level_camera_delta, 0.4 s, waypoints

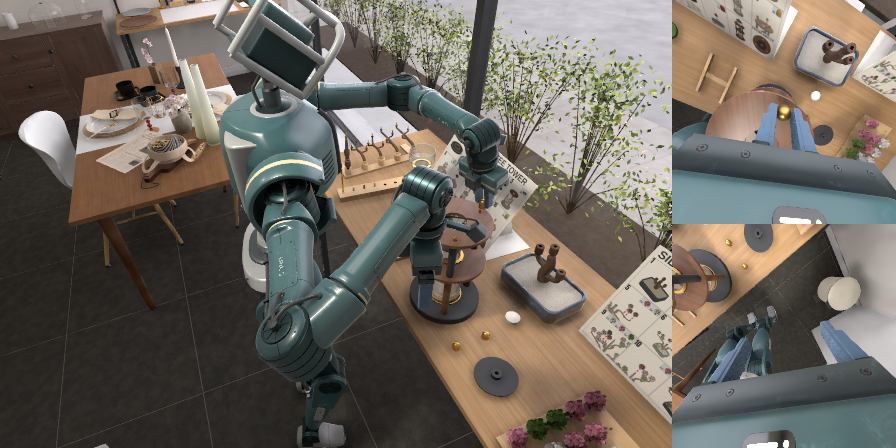R 113 622 545, 0 100 0, -2 0 -100, 97. L 323 708 874, 20 97 14, 57 0 -82, 20. Base. Camera 1053, -4 66 75, 100 7 0

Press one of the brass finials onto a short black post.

R500500500 L500510500500500500490 B500500500
